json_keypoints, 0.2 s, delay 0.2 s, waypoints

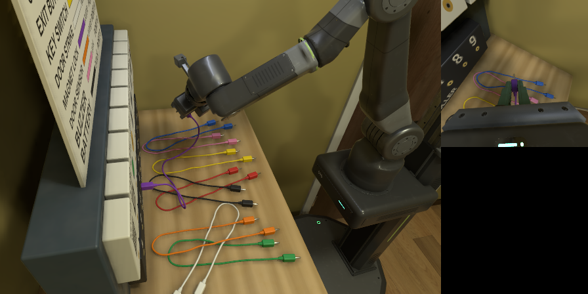R 599 -207 119, 10 -58 -81, -88 -43 20, 13. Camera 746 486 643, -26 -69 -68, -96 29 7
{"arm": {"points": [586.5, -137.5, 216.1, 613.2, -199.7, 115.7, 584.3, -213.9, 122.2]}}

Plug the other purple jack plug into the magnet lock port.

{"arm": {"points": [587.5, -124.8, 237.2, 632.5, -175.0, 137.4, 618.5, -189.0, 140.1]}}
